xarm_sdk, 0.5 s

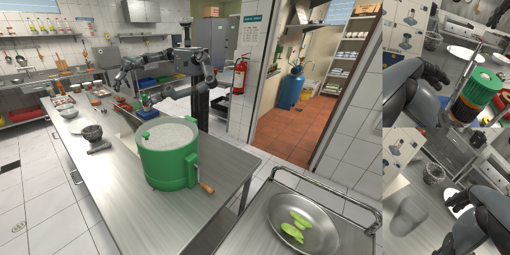R 712 -110 267, -2 0 -100, 99 16 -2, 96, tips 17 -11 123, 29 104 124, 6 105 124, -13 40 66. L 575 28 136, 16 -80 -58, -98 -19 0, 70, tips 17 -2 123, 27 -89 125, 6 -89 124, -13 -40 66. Base. Camera 1233 1224 656, -60 -62 -51, -70 71 -3
right.set_servo_cartesian([711.8, -110.4, 267.0, -179.1, -0.4, 99.2])
right.set_gripper_position(850)
right.move_thumb(16.7, -10.6, 122.6)
right.move_index(28.9, 104.0, 124.2)
right.move_middle(5.6, 104.7, 124.4)
right.move_ring(-13.1, 40.5, 66.4)
left.set_servo_cartesian([575.1, 27.8, 136.4, 179.7, -54.8, -78.5])
left.set_gripper_position(623)
left.move_thumb(16.9, -2.2, 123.5)
left.move_index(27.4, -88.9, 125.2)
left.move_middle(5.6, -89.2, 124.4)
left.move_ring(-13.1, -40.3, 65.9)
base.move(0.0, 0.0, 0.0)

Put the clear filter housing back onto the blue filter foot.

right.set_servo_cartesian([761.8, -44.6, 212.4, -179.9, -0.3, 109.3])
right.set_gripper_position(849)
right.move_thumb(16.8, -10.9, 122.7)
right.move_index(28.7, 103.8, 124.2)
right.move_middle(5.6, 104.7, 125.2)
right.move_ring(-13.3, 40.4, 65.8)
left.set_servo_cartesian([562.2, 125.4, 147.1, 179.9, -45.2, -79.1])
left.set_gripper_position(607)
left.move_thumb(16.8, -3.9, 123.5)
left.move_index(27.8, -89.1, 125.2)
left.move_middle(5.6, -89.3, 124.2)
left.move_ring(-13.2, -40.3, 66.8)
